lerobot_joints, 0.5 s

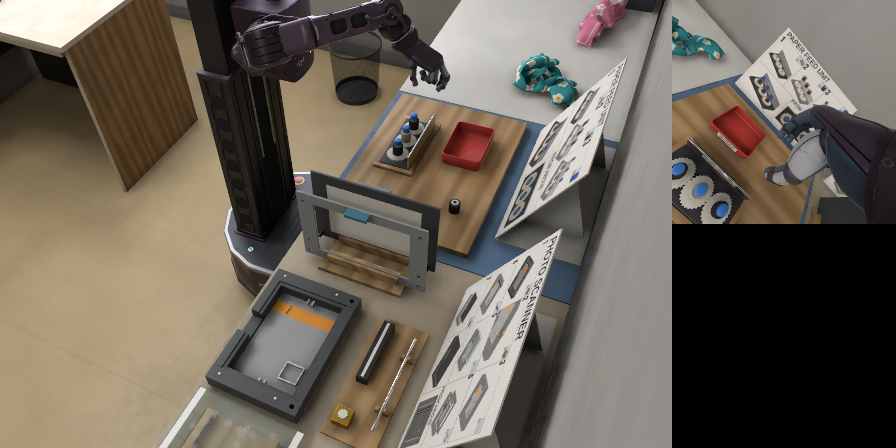R joints 138 43 -120 103 96 -63 50, 525 -148 246, 1 0 -100, 99 12 1, 42, tips 13 11 105, 20 64 105, 5 67 105, -9 33 56, -18 32 50. Torso joints 553. Base. Camera 901 -1339 1130, -32 59 -74, 91 42 -6
{"j1.pos": 138.1, "j2.pos": 43.0, "j3.pos": -120.4, "j4.pos": 102.8, "j5.pos": 95.5, "j6.pos": -62.7, "j7.pos": 50.3, "grip.pos": 52, "thumb_x.pos": 12.6, "thumb_y.pos": 11.5, "thumb_z.pos": 104.6, "index_x.pos": 19.8, "index_y.pos": 64.3, "index_z.pos": 105.5, "middle_x.pos": 5.2, "middle_y.pos": 67.0, "middle_z.pos": 105.4, "ring_x.pos": -8.6, "ring_y.pos": 33.2, "ring_z.pos": 56.0, "little_x.pos": -18.2, "little_y.pos": 32.4, "little_z.pos": 50.3, "t1.pos": 552.5, "forward.pos": 0.0, "left.pos": 0.0, "turn_left.pos": 0.0}

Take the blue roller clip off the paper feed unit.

{"j1.pos": 133.9, "j2.pos": 48.0, "j3.pos": -123.8, "j4.pos": 123.6, "j5.pos": 80.5, "j6.pos": -55.5, "j7.pos": 63.9, "grip.pos": 26, "thumb_x.pos": 12.6, "thumb_y.pos": 24.3, "thumb_z.pos": 103.7, "index_x.pos": 19.8, "index_y.pos": 53.9, "index_z.pos": 104.5, "middle_x.pos": 5.2, "middle_y.pos": 55.8, "middle_z.pos": 104.5, "ring_x.pos": -8.6, "ring_y.pos": 34.2, "ring_z.pos": 55.0, "little_x.pos": -17.2, "little_y.pos": 32.5, "little_z.pos": 49.4, "t1.pos": 553.0, "forward.pos": -0.1, "left.pos": -0.2, "turn_left.pos": 0.0}
